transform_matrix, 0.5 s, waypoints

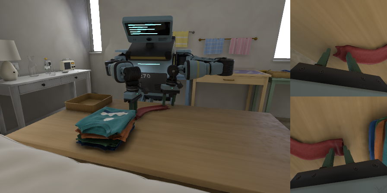R 617 42 35, -3 0 -100, 99 -11 -3, 28. L 404 193 30, 6 -9 -99, 54 -84 10, 50. Base. Camera 1383 343 354, -92 -28 -27, -29 96 0
right matrix: 0.105 0.994 -0.032 0.617 0.994 -0.105 0.002 0.042 -0.002 -0.032 -0.999 0.035; gripper: 0.028
left matrix: 0.843 0.535 0.055 0.404 0.538 -0.838 -0.088 0.193 -0.001 0.104 -0.995 0.030; gripper: 0.050
base: 0.000 0.000 0.000

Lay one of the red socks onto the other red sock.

right matrix: 0.097 0.995 -0.001 0.613 0.995 -0.097 -0.009 0.033 -0.009 0.000 -1.000 0.094
left matrix: 0.843 0.536 0.047 0.404 0.538 -0.838 -0.090 0.192 -0.009 0.101 -0.995 0.030
